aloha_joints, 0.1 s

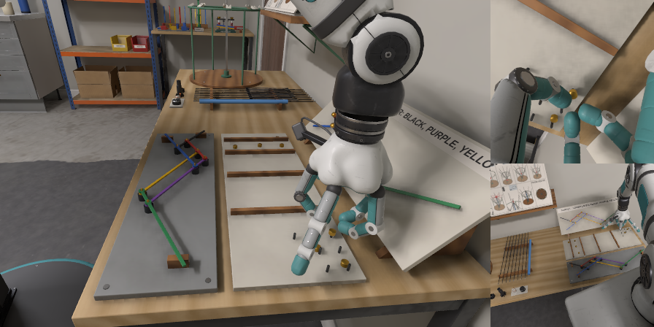R joints 28 77 54 0 49 10, 668 -318 28, 0 0 -100, 79 -61 0, 14, tips 0 -15 133, 113 -37 129, 9 12 133, -9 12 133, -113 -37 129. Torso joints 734. Camera 425 -589 320, 29 82 -49, 95 -31 4
[0.483, 1.340, 0.944, 0.004, 0.853, 0.167, 0.09, 0.000, -0.015, 0.133, 0.113, -0.037, 0.129, 0.009, 0.012, 0.133, -0.009, 0.012, 0.133, -0.113, -0.037, 0.129, 0.734]

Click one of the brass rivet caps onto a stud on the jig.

[0.481, 1.367, 0.925, 0.004, 0.844, 0.169, 0.09, 0.000, -0.015, 0.133, 0.113, -0.037, 0.129, 0.009, 0.012, 0.133, -0.009, 0.012, 0.132, -0.113, -0.037, 0.129, 0.734]
